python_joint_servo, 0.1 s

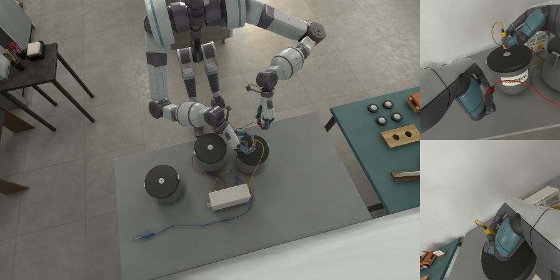R joints 47 16 -38 113 8 -50 97, 735 127 218, 33 87 -36, 94 -34 4, 1, tips 24 42 133, 27 72 135, 9 55 79. L joints 57 65 -50 134 33 -70 77, 595 217 142, 11 -22 -97, -99 -15 -8, 1, tips 24 -42 133, 27 -73 135, 9 -56 78. Torso joints 494. Base. Camera 1167 -157 1305, -43 6 -90, 24 97 -5
right.servo_j([0.815, 0.277, -0.663, 1.977, 0.146, -0.876, 1.684])
right.gripper.move(0.001)
right.move_thumb(0.024, 0.042, 0.133)
right.move_index(0.027, 0.072, 0.135)
right.move_middle(0.009, 0.055, 0.079)
left.servo_j([0.995, 1.138, -0.875, 2.337, 0.568, -1.220, 1.347])
left.gripper.move(0.001)
left.move_thumb(0.024, -0.042, 0.133)
left.move_index(0.027, -0.073, 0.135)
left.move_middle(0.009, -0.056, 0.078)
torso.move(0.494)
base.move(0.000, 0.000, 0.000)

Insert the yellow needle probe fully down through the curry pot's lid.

right.servo_j([0.789, 0.285, -0.673, 1.950, 0.124, -0.820, 1.696])
right.gripper.move(0.000)
right.move_thumb(0.026, 0.056, 0.127)
right.move_index(0.030, 0.059, 0.128)
left.servo_j([0.996, 1.138, -0.874, 2.336, 0.570, -1.219, 1.346])
left.gripper.move(0.000)
left.move_thumb(0.025, -0.047, 0.131)
left.move_index(0.027, -0.069, 0.133)
left.move_middle(0.008, -0.055, 0.079)
